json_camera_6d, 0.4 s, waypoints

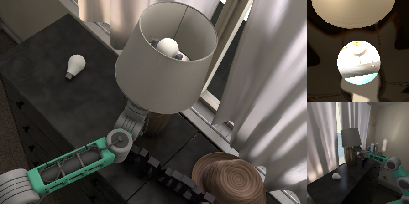R 35 -135 1084, 41 -79 -46, -76 -57 30, 66. Camera 1271, 16 -48 -87
{"arm": {"position": [0.035, -0.135, 1.084], "rotation": [0.500, -0.231, 0.834, -0.764, -0.571, 0.300], "gripper": 0.066}}

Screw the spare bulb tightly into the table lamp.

{"arm": {"position": [0.034, -0.134, 1.083], "rotation": [0.331, -0.362, 0.872, -0.904, -0.386, 0.183], "gripper": 0.056}}
